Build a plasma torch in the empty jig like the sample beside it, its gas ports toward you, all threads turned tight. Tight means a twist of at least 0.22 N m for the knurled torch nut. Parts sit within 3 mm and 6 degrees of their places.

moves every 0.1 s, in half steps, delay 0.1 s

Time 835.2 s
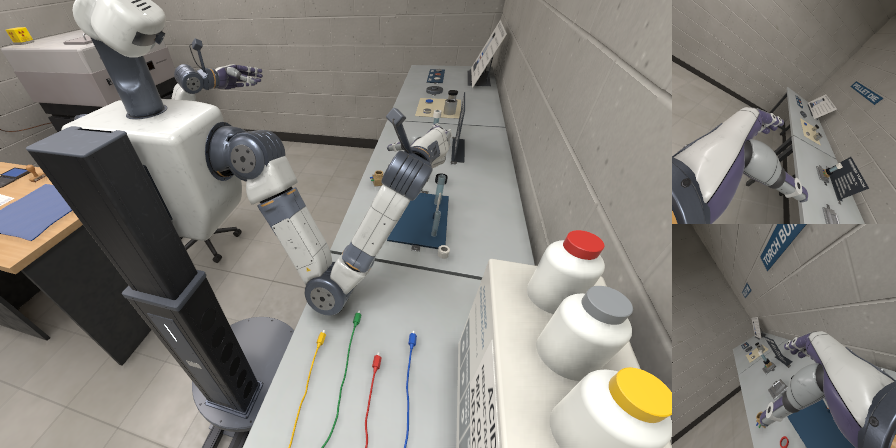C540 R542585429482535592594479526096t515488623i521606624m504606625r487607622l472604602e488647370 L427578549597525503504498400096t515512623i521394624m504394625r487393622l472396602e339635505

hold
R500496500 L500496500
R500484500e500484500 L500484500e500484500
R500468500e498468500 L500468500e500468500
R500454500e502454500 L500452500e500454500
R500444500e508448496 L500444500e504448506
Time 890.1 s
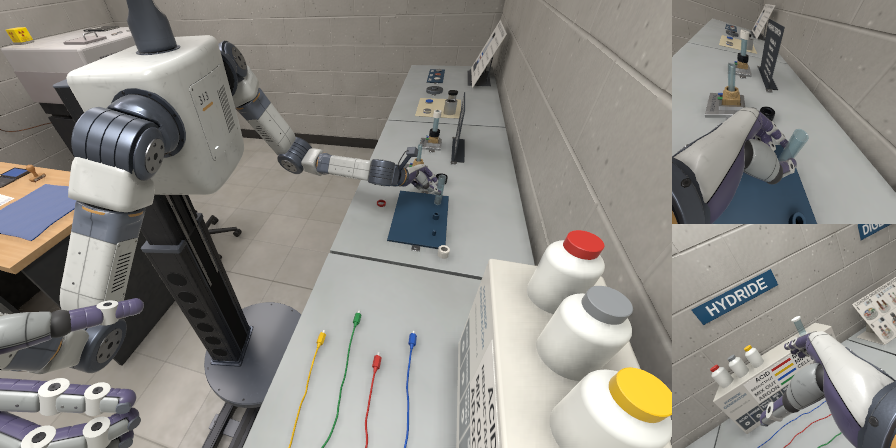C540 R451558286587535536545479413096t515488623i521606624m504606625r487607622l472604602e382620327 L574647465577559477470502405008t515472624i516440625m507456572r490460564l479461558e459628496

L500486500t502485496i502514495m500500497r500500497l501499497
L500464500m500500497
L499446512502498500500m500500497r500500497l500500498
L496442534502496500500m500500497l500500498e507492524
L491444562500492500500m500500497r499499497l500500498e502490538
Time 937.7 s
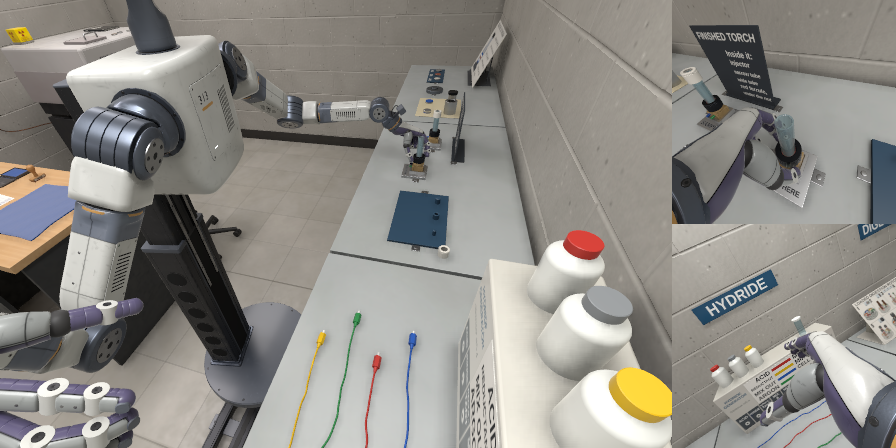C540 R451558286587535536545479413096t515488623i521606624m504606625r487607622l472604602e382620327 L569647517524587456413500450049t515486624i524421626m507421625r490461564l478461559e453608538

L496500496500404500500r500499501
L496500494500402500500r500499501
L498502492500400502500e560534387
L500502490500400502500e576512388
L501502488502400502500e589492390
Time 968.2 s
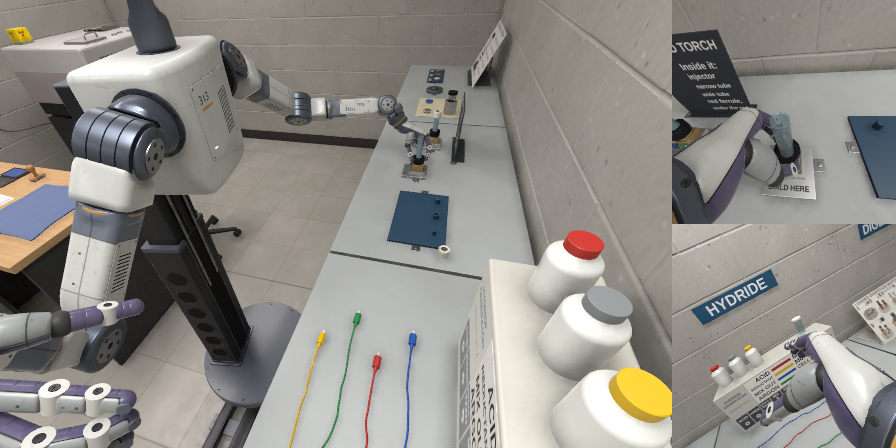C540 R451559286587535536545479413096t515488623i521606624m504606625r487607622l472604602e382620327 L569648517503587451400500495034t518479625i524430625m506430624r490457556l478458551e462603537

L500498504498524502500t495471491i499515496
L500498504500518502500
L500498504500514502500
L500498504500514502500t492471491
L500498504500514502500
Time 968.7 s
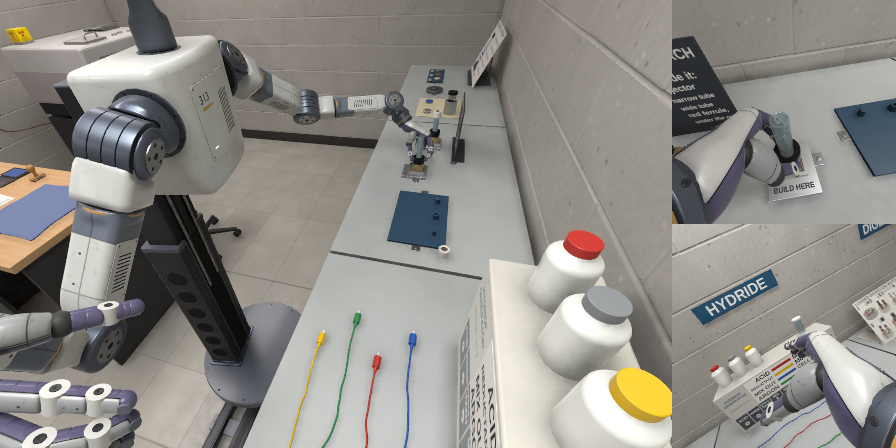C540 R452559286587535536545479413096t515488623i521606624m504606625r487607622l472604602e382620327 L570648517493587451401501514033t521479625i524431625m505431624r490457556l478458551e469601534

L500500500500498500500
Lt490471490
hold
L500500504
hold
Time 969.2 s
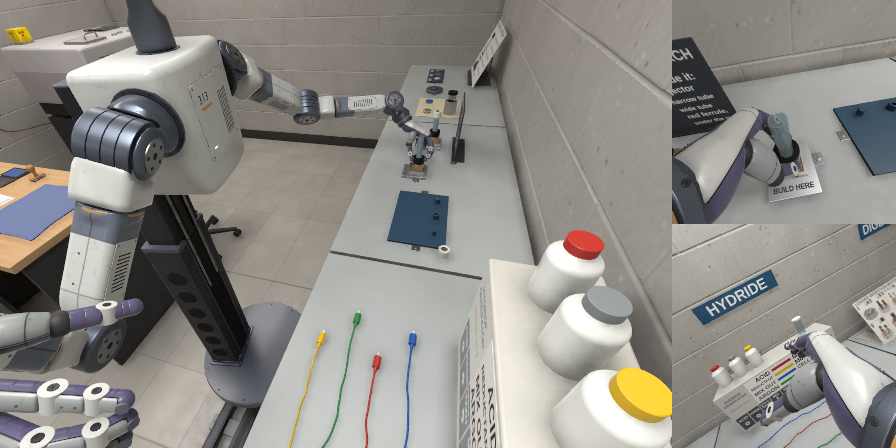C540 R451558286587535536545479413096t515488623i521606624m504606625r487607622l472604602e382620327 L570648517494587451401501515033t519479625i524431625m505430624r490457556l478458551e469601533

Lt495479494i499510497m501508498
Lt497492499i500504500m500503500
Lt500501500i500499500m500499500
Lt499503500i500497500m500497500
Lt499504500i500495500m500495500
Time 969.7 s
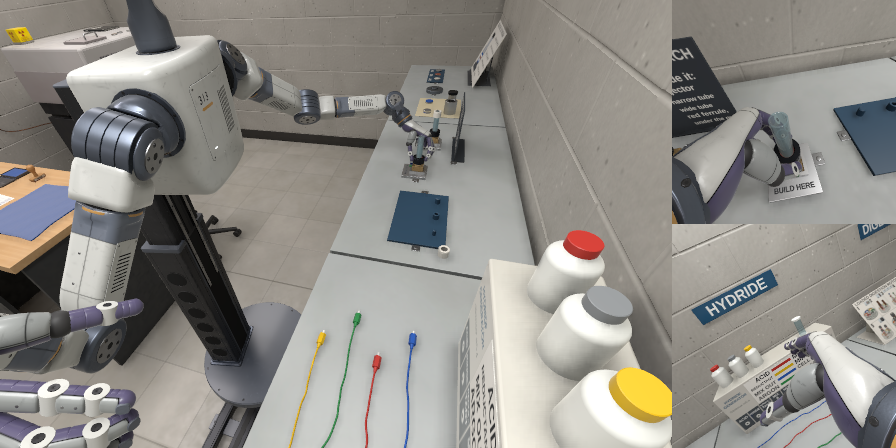C540 R451559286587535536545479413096t515488623i521606624m504606625r487607622l472604602e382620327 L570648517493587451401501515035t520480625i525430626m505429624r490457556l478458551e469601533

Lt496508499i499490499m500489500r500502504l501502504
Lt496506500m501492501r500501504l500501503
Lt497503500i499495500m501497501r500502507l501502505
Lt498499500i500500501l500501503
Li500501500r500500503
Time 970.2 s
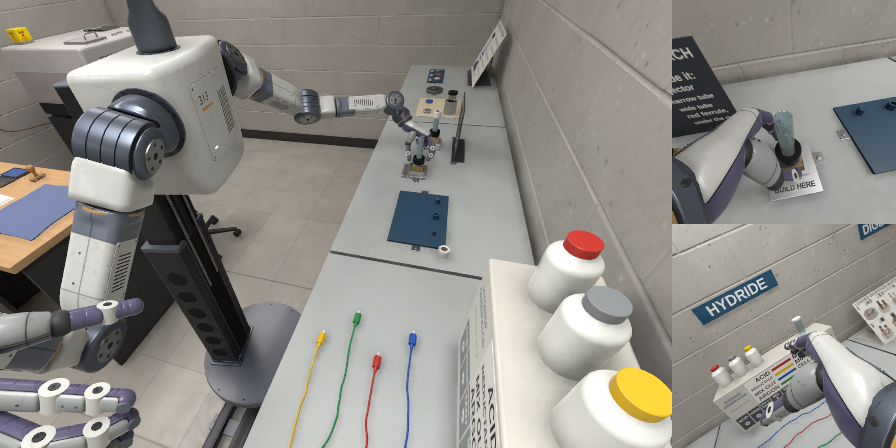C540 R451558286587535536545479413096t515488623i521606624m504606625r487607622l472604602e382620327 L570648517493587451401501515053t516488625i524419625m506419625r490459560l478460554e469601533

Li500501500r500500502l500500502
Lr500500502
hold
Lr500500502l501500502
L501496512r500500501
L504490532
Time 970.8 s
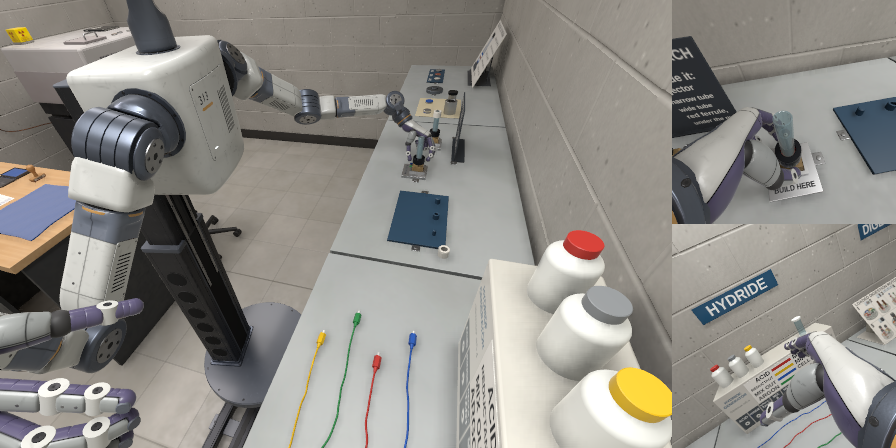C540 R451558286587535536545479413096t515488623i521606624m504606625r487607622l472604602e382620327 L570648517493587451401501515051t515486624i524420625m506421625r490460566l479461559e469601533

L508474550
L507456556498500500500
L506432544496502500500t500496500i500502500m500502500
L503408524496504500500t500487499i499506500m500506499r500500498l500500499
L502396498494504502500t500495500i499503500m500503500r500500499l500501500
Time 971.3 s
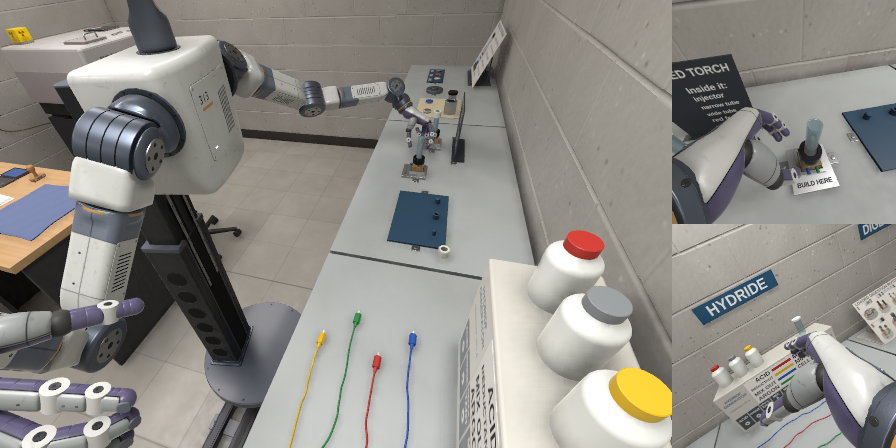C540 R451558286587535536545479413096t515488623i521606624m504606625r487607622l472604602e382620327 L571637528493586449401501516048t515484624i524421625m506422625r490460566l479460559e473595535

L499396474492504502500t501486498i499509499m500508499r500500498l500500498
L499420446492504502500t500505501i500499500m500499501r500500501l500500501
L498460416492504502500t500506500
L499498396492504504500
L499520390492504504500e497530480
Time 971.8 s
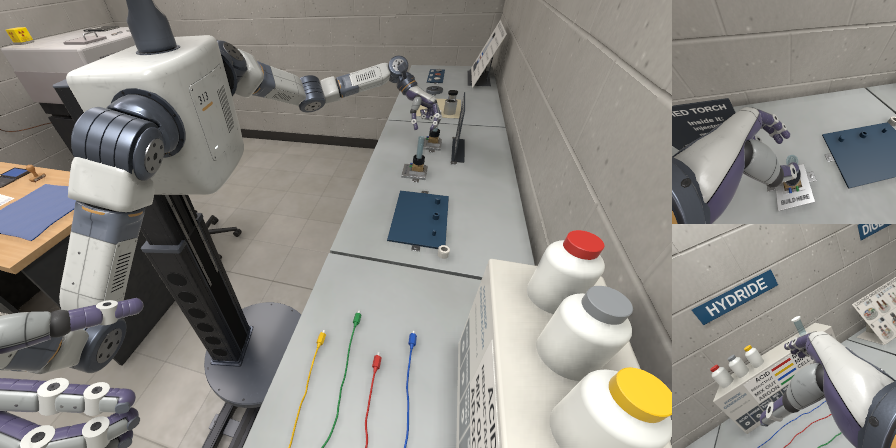C540 R451558286587535536545479413096t515488623i521606624m504606625r487607622l472604602e382620327 L571619516490583445402501519041t515481624i523424625m506425626r490460566l479461559e473592538

L499528388492504502500e499530478
L497530390492504502500
L495530390492504502500
L497530390494504502500
L499530392494504502500
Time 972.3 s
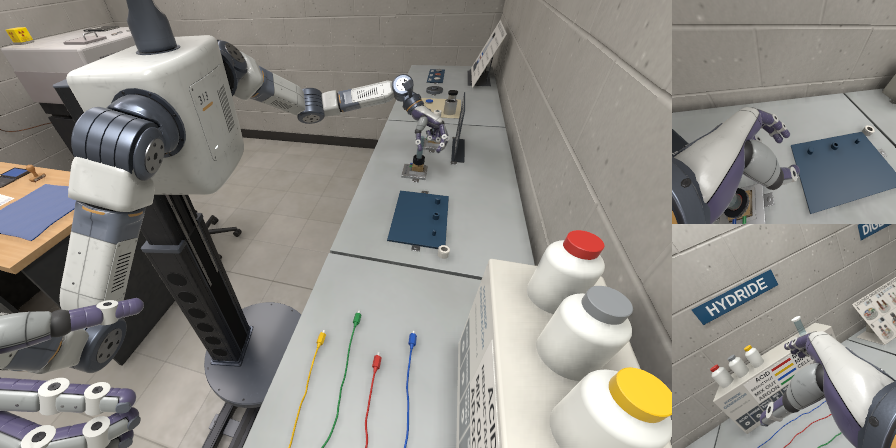C540 R451558286587535536545479413096t515488623i521606624m504606625r487607622l472604602e382620327 L570625488486579440403500523044t515483624i523423625m506424626r490460566l479461560e473600531

L499530392494504502500
L497530392494502502500
L497528392494502502500
L497528392492504502500
L499528392492504500500
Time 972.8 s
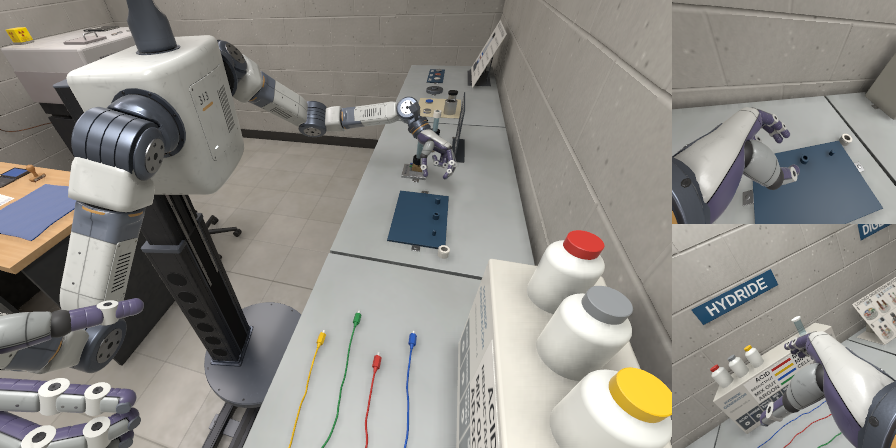C540 R451558286587535536545479413096t515488623i521606624m504606625r487607622l472604602e382620327 L569633460483575436403500526044t515483624i523423625m506424626r490460566l479461560e475607520

L499530392494502500500
L497530390494502502500
L497528392494504502500
L497528392494504502500
L497530400494502502500
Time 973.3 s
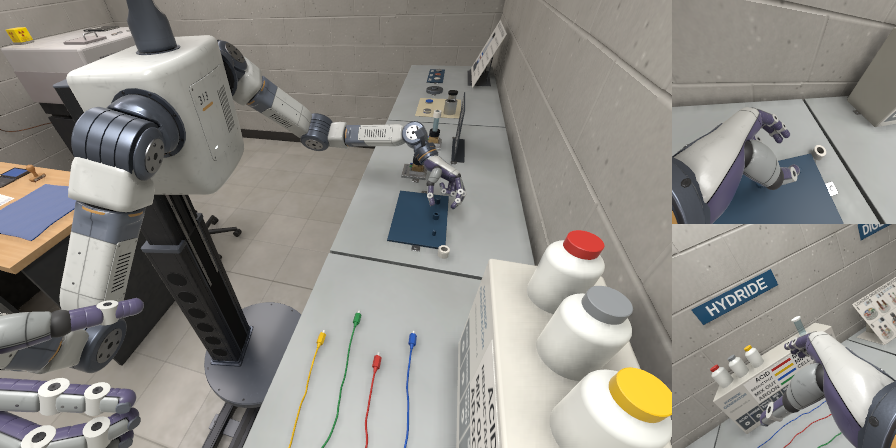C540 R451558286587535536545479413096t515488623i521606624m504606625r487607622l472604602e382620327 L569640432480571433404500529044t515483624i523423625m506424626r490460566l479461560e479612505

L496532412496502502500
L497534436498502500500
L496536458
L495530480
L496518492
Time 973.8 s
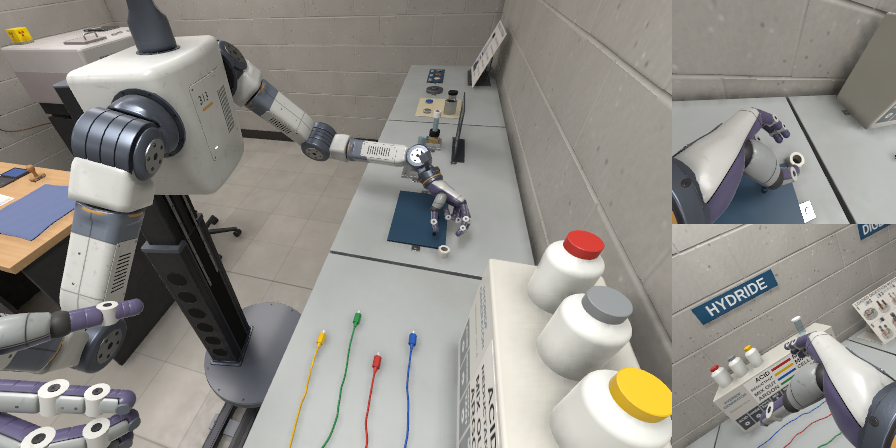C540 R451559286587535536545479413096t515488623i521606624m504606625r487607622l472604602e382620327 L568648415478569431405500531044t515483624i523423625m506424626r490460566l479461560e481614491

hold
hold
hold
L498510496
L496522490
L495530484
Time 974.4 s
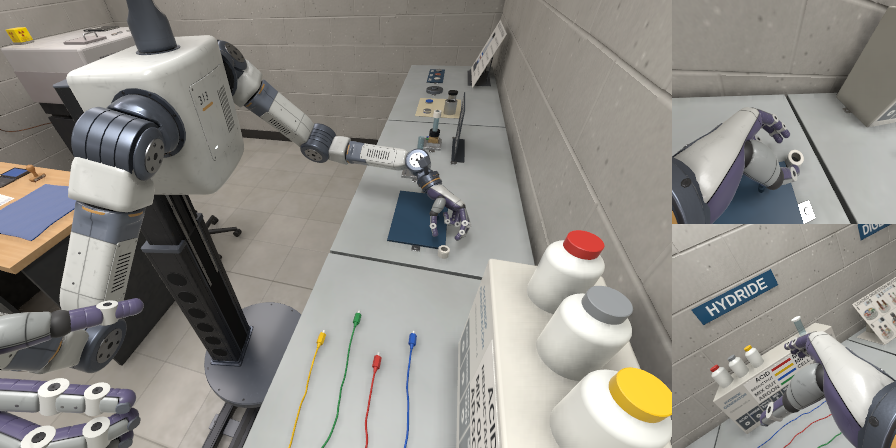C540 R451558286587535536545479413096t515488623i521606624m504606625r487607622l472604602e382620327 L567651414478569431405501530044t515483624i523423625m506424626r490460566l479461560e480615490

L497532482
L497530484500498500500
L497526486t500495501i500505500m500506500
L497520488
L498516492t500495500i500505500m500506499
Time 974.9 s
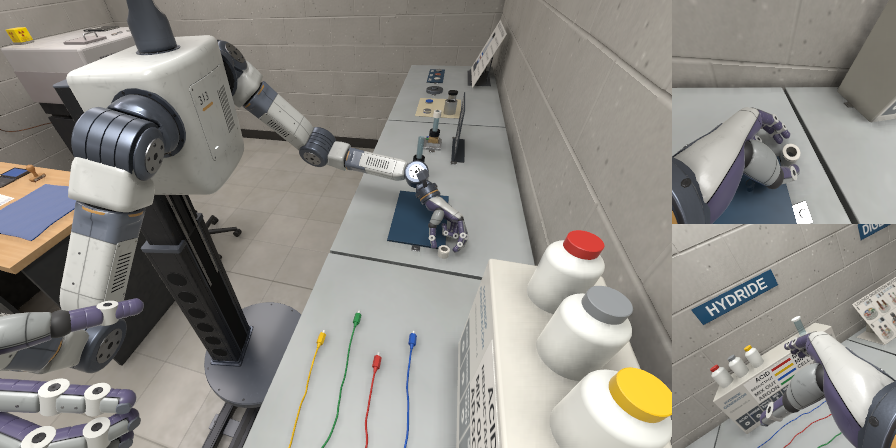C540 R451558286587535536545479413096t515488623i521606624m504606625r487607622l472604602e382620327 L566658410479569431405501530039t515481625i523426626m506427626r490460566l479461560e480616485

Lt500495500i500505500m500506500
L500502498t500495500i500505500m500506500
Lt500495500i500505500m500505500
Lt500495500i500505500m500506500
Lt500498499i500501499m500502499
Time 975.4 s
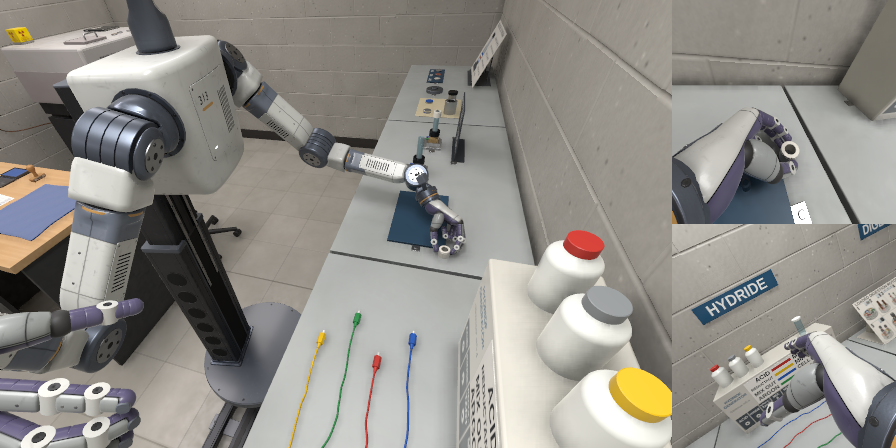C540 R451558286587535536545479413096t515488623i521606624m504606625r487607622l472604602e382620327 L566659409479569431404501530026t516475625i523433626m506434626r490460566l479461560e479616484

Lt500491498i500503499m500504498r500500499l500500499
Lt501484496i499506498m500506497r500500497l501500497
Lt501481495i499508498m499508497
Lr500500497l501499497
L500486500t501482495i499509498m499509497r500500497l501500498
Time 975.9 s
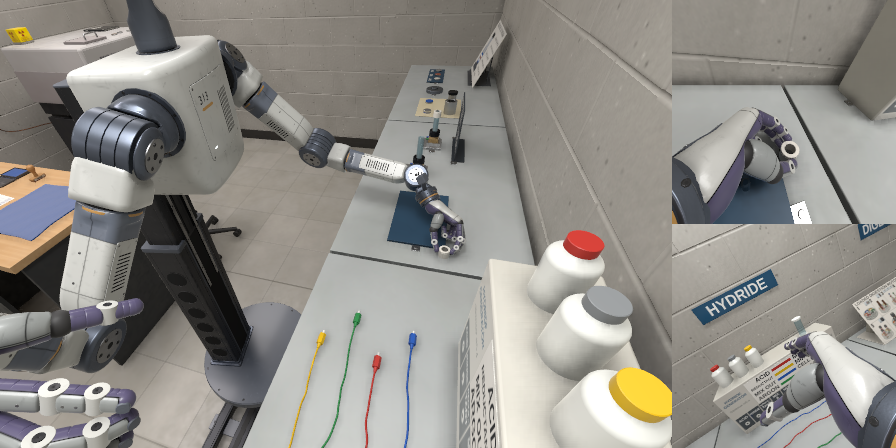C540 R451558286587535536545479413096t515488623i521606624m504606625r487607622l472604602e382620327 L566659409479569431404501530023t515473624i523433625m506435625r490460563l479461557e479616484

L500464500500498500500l500500498
L500438504500492500500r500500497l500500498e498500534
L498418510500488500500
L498418534500484500500r500499497l500499498
L499434568500480500500
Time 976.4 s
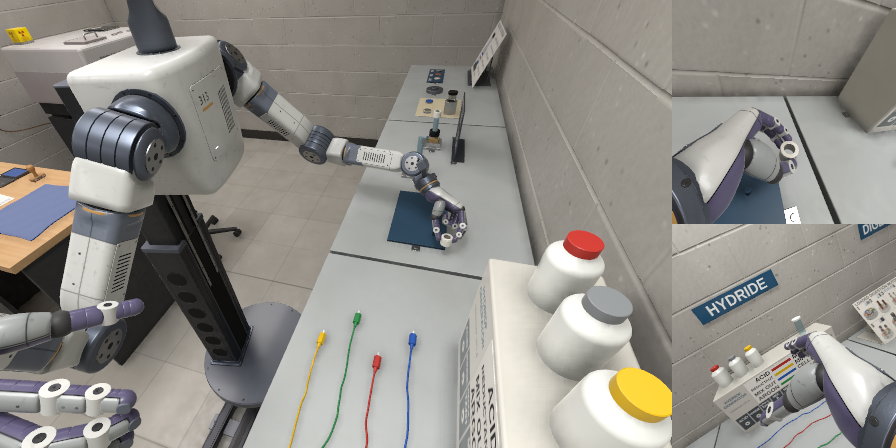C540 R451558286587535536545479413096t515488623i521606624m504606625r487607622l472604602e382620327 L566646410483569430403501524023t515473624i524434625m506435626r490460559l479460554e479616490

L501454596500478500500
L501466608498478502500r499499498l500499498
L501470612498480502500
L501474612500480500500
L501474612500480500500r500498499
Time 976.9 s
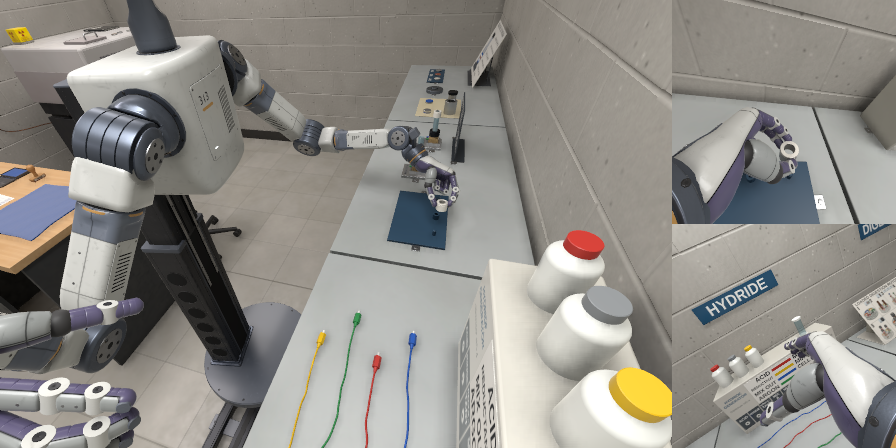C540 R451558286587535536545479413096t515488623i521606624m504606625r487607622l472604602e382620327 L567636435496569428400500505023t515473624i524434625m506436626r490458556l478458551e472617506

L501476610500480500500
L501474610500480500500
L501474612500480500500
L501474610500480500500
L501474612500480500500
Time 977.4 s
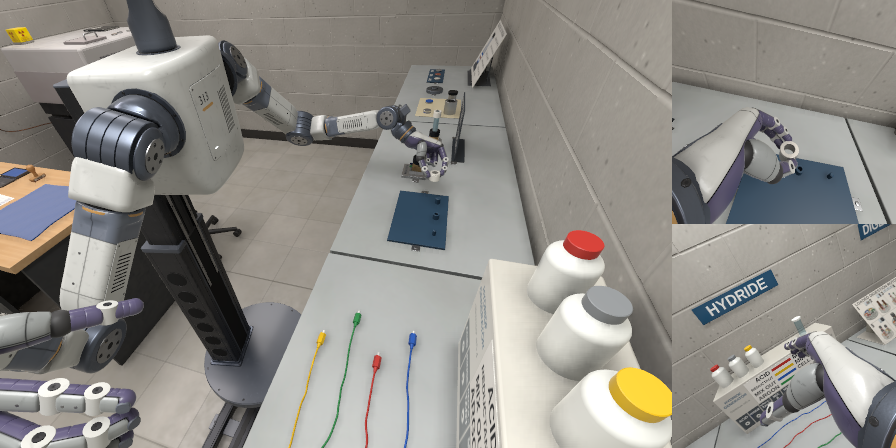C540 R451558286587535536545479413096t515488623i521606624m504606625r487607622l472604602e382620327 L568629463510569428401500487023t515473624i524434625m506436626r490457556l478458551e463615522

L501474610500480500500
L501474610500480500500
L501472610500478500500
L501474612500478500500
L501474608500480500500
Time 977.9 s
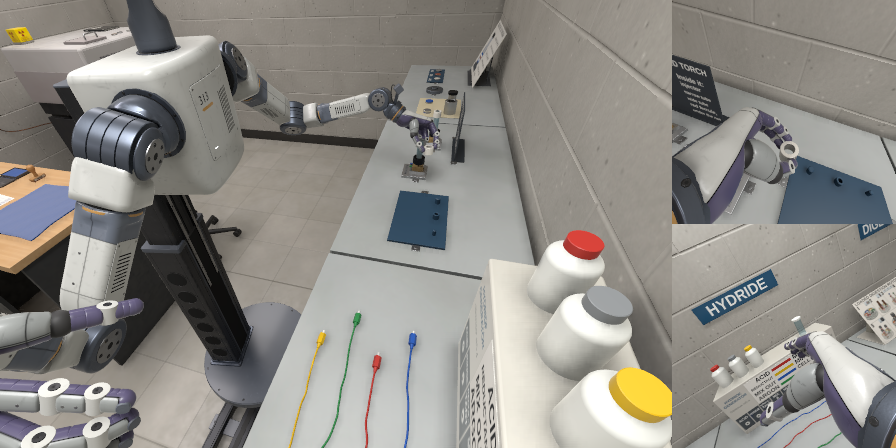C540 R451558286587535536545479413096t515488623i521606624m504606625r487607622l472604602e382620327 L568622491523569431405501469023t515473624i524434625m506436626r490457556l478458551e456611534

L503474608500480500500
L501478598500482502500
L500486584500484502500
L501500556500490500500
L501520528
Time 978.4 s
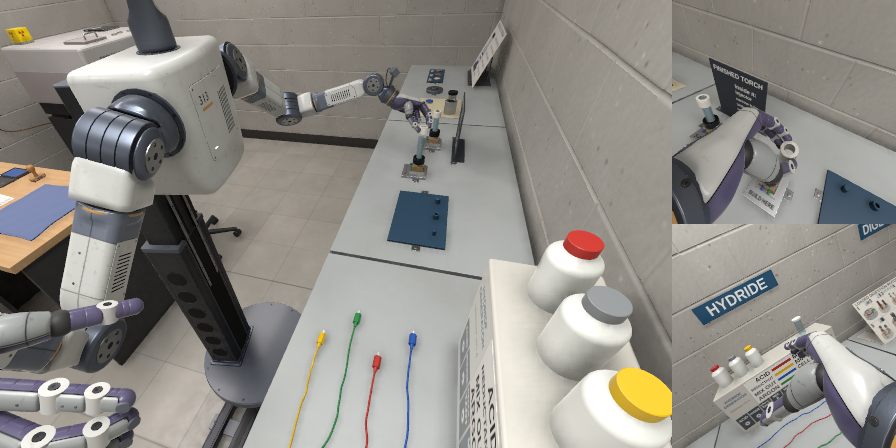C540 R451558286587535536545479413096t515488623i521606624m504606625r487607622l472604602e382620327 L569617516532569435411500455023t515473624i524434625m506436626r490457556l478458551e451605542

L500526506502498500500
hold
hold
L500500500
hold
hold
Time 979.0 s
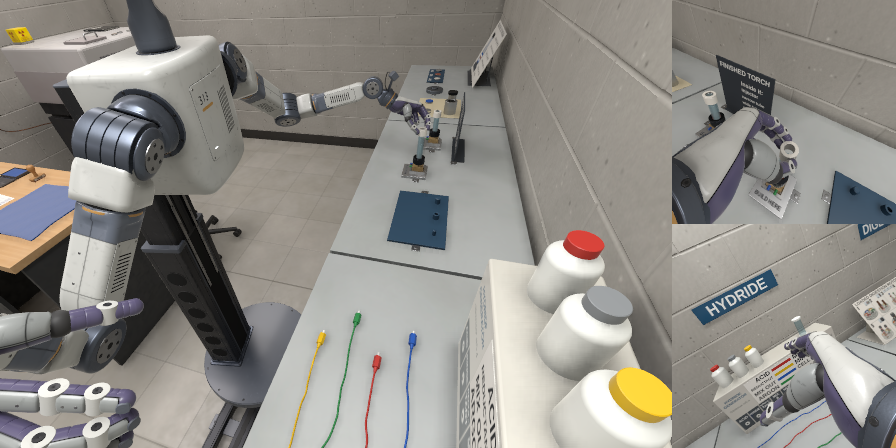C540 R451558286587535536545479413096t515488623i521606624m504606625r487607622l472604602e382620327 L569621518533570436411500454023t515473624i524434625m506436626r490457556l478458551e450606542

L500502500506500500500
L500504500512500503500e502490508
L500506498
L500508498
L500512498
L500512500
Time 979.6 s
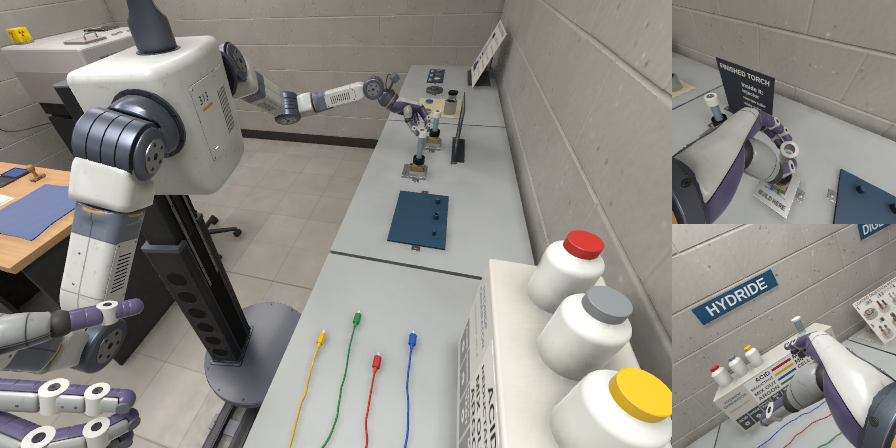C540 R451558286587535536545479413096t515488623i521606624m504606625r487607622l472604602e382620327 L569622518532573440411502454023t515473624i524434625m506436626r490457556l478458551e450605543

L500512500
L500510500
L500510500
L500512500
L500512500
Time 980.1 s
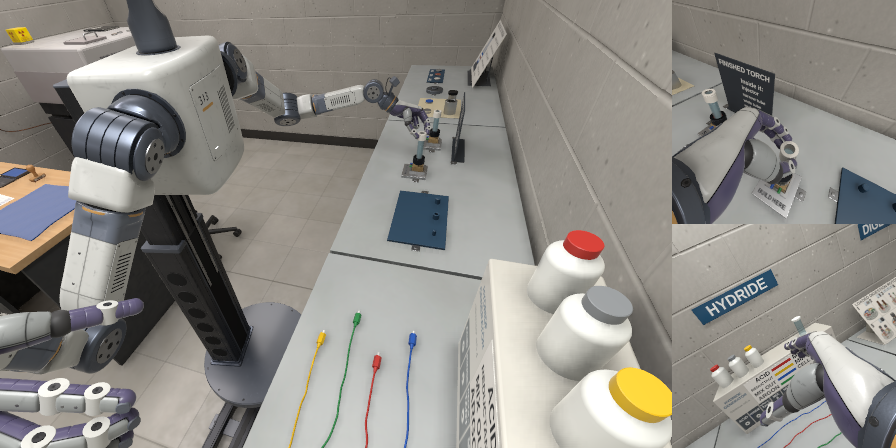C540 R451558286587535536545479413096t515488623i521606624m504606625r487607622l472604602e382620327 L569625518533573440411502454023t515473624i524434625m506436626r490457556l478458551e450606542

L500510500
L500510500
L498510500i498510497
hold
hold
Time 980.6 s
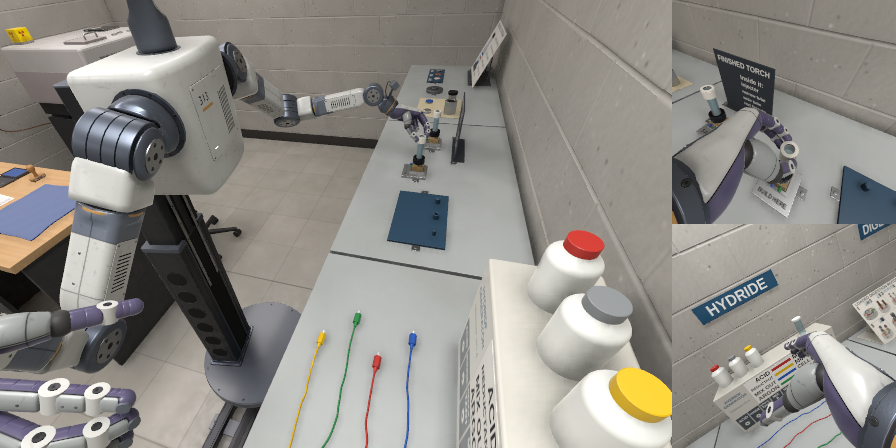C540 R451558286587535536545479413096t515488623i521606624m504606625r487607622l472604602e382620327 L569628518533573440411502454023t515473625i523434625m506436626r490457556l478458551e449606541

L500502500
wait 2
Lt501491498i500505499m500504499
Lt499500500i500501500m500501500
Lt500502500i500498500m500498500
Lt500504500i499496500m500496500
Lt500507500i500492500m500490500r500501502l500501501
Lt500505500r500504504l501503503
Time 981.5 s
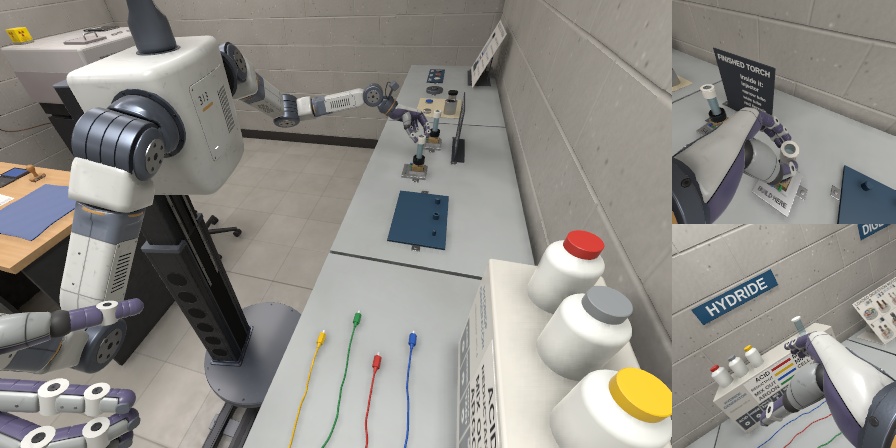C540 R451559286587535536545479413096t515488623i521606624m504606625r487607622l472604602e382620327 L569628518532573440411502454030t515477625i523431625m506432626r490457556l478458551e449606541

Li501497500m500495500r500501505l501502505
Lr500501503
Lr500499504l500500502
Lr500499503l500500502
L500492504t500499500r500499503
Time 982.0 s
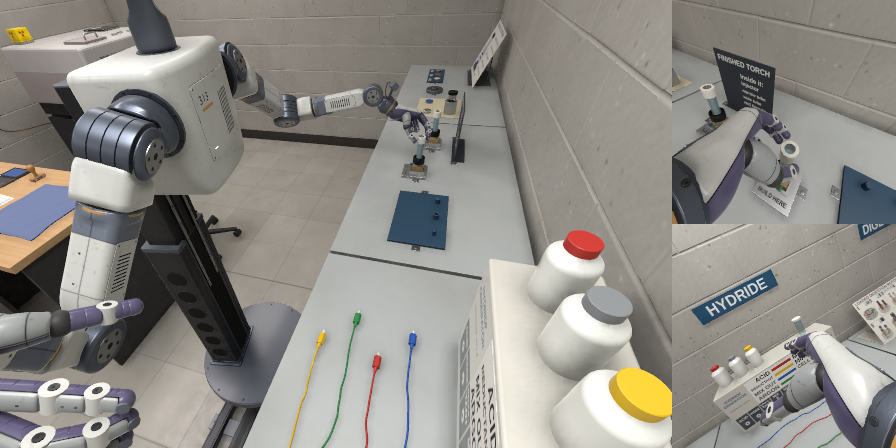C540 R451558286587535536545479413096t515488623i521606624m504606625r487607622l472604602e382620327 L569628518532573440411502454040t515481625i524426626m506425626r490459562l478461556e449607541

L496478510r500500502l500500502
L489460519
L485446527r500501501l501500502
L478436539r500501501
L471428551
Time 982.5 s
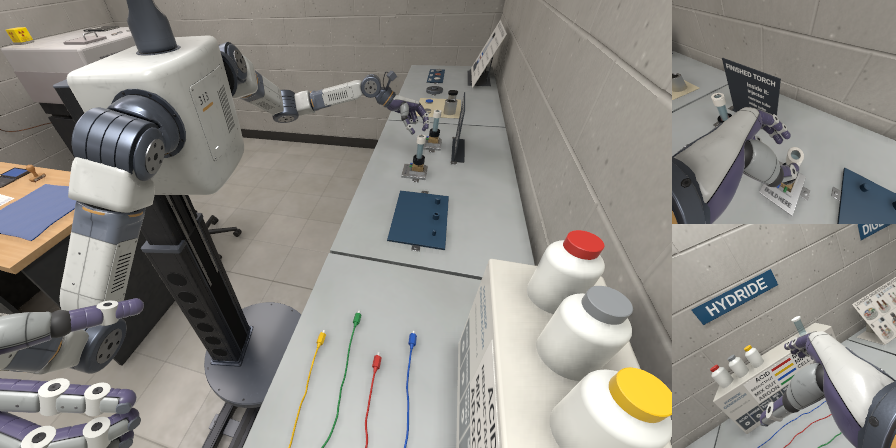C540 R451558286587535536545479413096t515488623i521606624m504606625r487607622l472604602e382620327 L566620522533573440411502454039t515480625i524426626m506425626r490459565l479461559e448603544

L467430558r500501501
L469434557
L474446547
L480456537
L487472523
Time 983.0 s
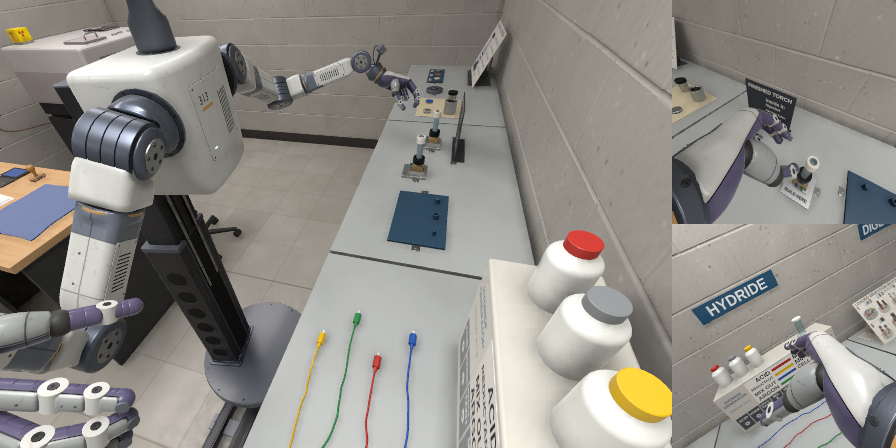C540 R451558286587535536545479413096t515488623i521606624m504606625r487607622l472604602e382620327 L559604535533573440411502454039t515480625i524426626m506425626r490460566l479461559e442594553

L495486512
hold
hold
hold
hold
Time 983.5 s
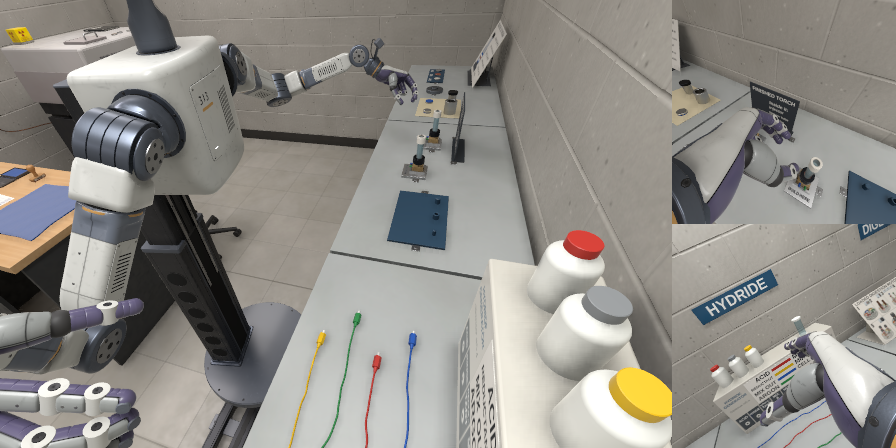C540 R451558286587535536545479413096t515488623i521606624m504606625r487607622l472604602e382620327 L558601537532573440411502454039t515480625i524426626m506425626r490460566l479461559e441592554

hold
hold
hold
hold
hold
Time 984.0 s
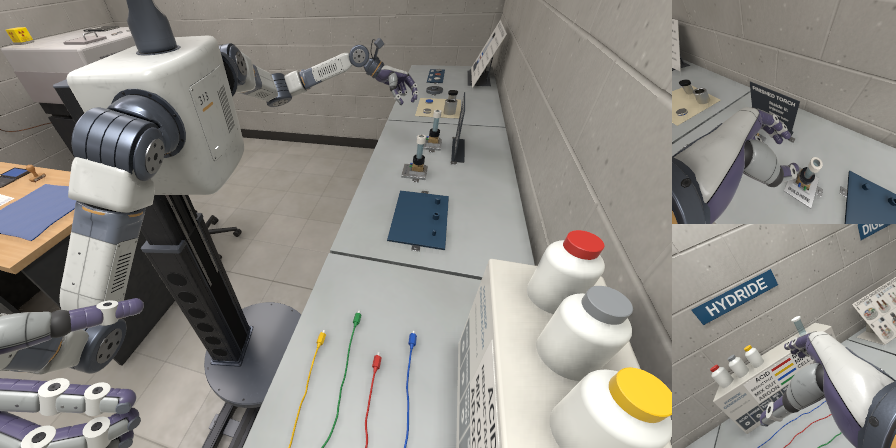C540 R451558286587535536545479413096t515488623i521606624m504606625r487607622l472604602e382620327 L558601537532573440411502454039t515480625i524426626m506425626r490460566l479461559e441592554

done
